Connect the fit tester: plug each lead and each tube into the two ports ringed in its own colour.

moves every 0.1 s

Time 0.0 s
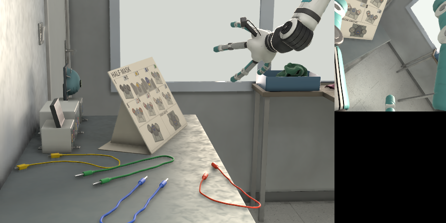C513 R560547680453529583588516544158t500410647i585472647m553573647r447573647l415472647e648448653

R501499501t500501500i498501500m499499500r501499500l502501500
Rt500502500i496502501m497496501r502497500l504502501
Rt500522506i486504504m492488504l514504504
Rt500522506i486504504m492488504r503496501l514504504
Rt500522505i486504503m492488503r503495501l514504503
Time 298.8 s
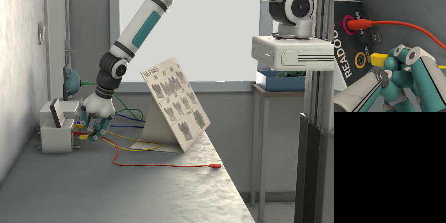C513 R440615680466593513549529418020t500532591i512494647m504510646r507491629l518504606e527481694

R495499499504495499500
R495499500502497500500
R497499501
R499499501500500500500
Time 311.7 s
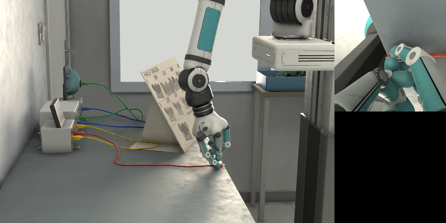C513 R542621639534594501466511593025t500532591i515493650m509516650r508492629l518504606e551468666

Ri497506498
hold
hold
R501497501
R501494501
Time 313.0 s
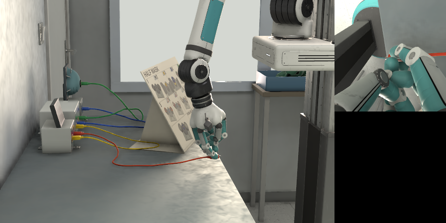C513 R539615641528595509442510581025t500532590i514493650m509515650r508492629l518504606e554463668

R499497503500495501500
hold
hold
hold
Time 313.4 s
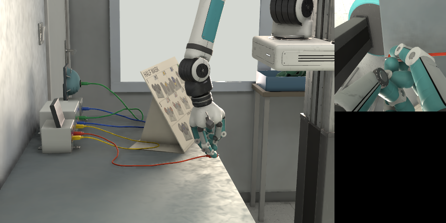C513 R539614642527596510439509579025t500532591i514493650m509515650r508492629l518504606e554463668

R500499502500498500500
R499498503500495500500
R498497505500490501500
R497496506499486501500
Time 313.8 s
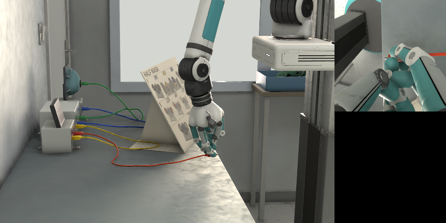C513 R538614643525596513431509571025t500532590i514493650m509515650r508492629l518504606e554462668

R496496508499482501500
R494495510499479501500
R492494510499476502500
R491494510499475502500
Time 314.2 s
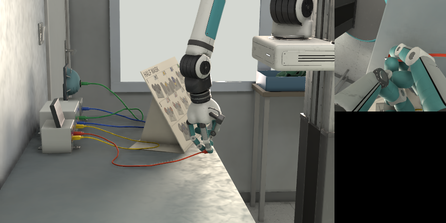C513 R534612647518597518411508545025t500532591i514493650m509515650r508492629l518504606e555461669

R490494509500475501500
R489495509500475501500
R488495509499475501500
R488494508498476501500
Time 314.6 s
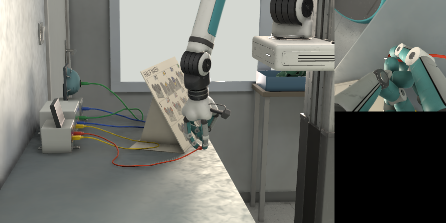C513 R529610650510597522401508510024t500531590i514493650m509515650r508492629l518504606e556459670

R486494507499476501500
R484495507499475501500
R482495506499475500500
R480495505499475500500
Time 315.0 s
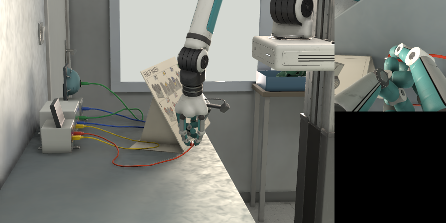C513 R521608653501597523404508473025t500532591i514493650m509515650r508492629l518504606e556457672

R477495503499475501500
R475495503499475501500
R472495502499476500500
R467495502499476500500
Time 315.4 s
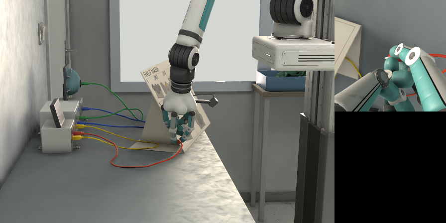C513 R509606653493598520420507440024t500531590i514493650m509515650r508492629l518504606e553457675

R461496502500477500500
R457496501500479501500
R455496501500483501500
R454496501500487500500
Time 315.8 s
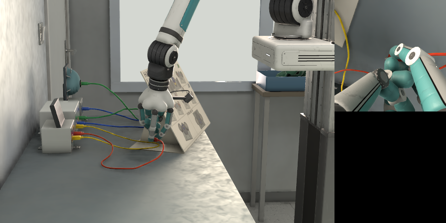C513 R492605653488598517439507421025t500532590i514493650m509515650r508492629l518504606e548461678

R455496504500490500500
R455496506499493501500
R456496511499499501500
R456497516500504501500
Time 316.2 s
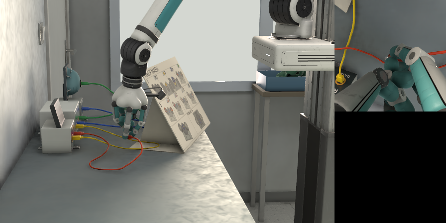C513 R472604656487598516447506416025t500532591i514493650m509515650r508492629l518504606e540467681

R458497520500508501500
R461497522500510500500
R466497521500510500500
R472498517500509501500
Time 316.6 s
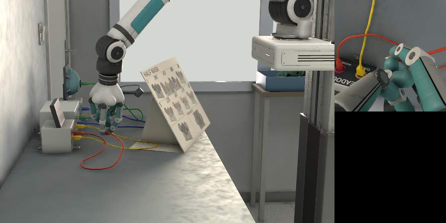C513 R453603665490598518435507425025t500532590i514493650m509515650r508492629l518504606e533476686

R480498512500507501500
R488498508500504501500
R495498505500502501500
hold
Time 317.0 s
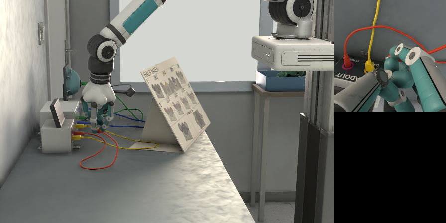C513 R448603668490598518431506428025t500532591i514493650m509515650r508492629l518504606e530480688

hold
hold
R500499506500501500500
R498499512500503500500
R496499521500506500500
